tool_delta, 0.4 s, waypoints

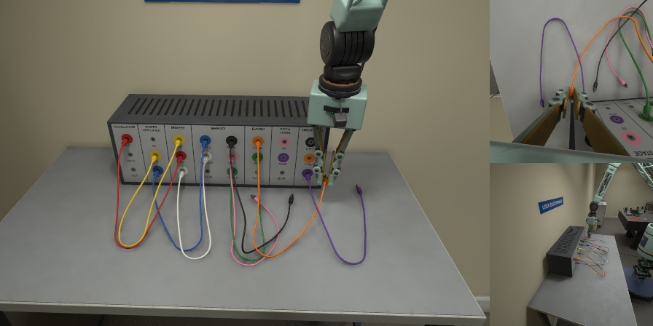R 209 523 739, 2 100 5, -97 0 25, 12. Base. Camera 619, 0 55 84, 100 0 0

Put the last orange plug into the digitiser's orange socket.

R482537476498500475488 B500500500
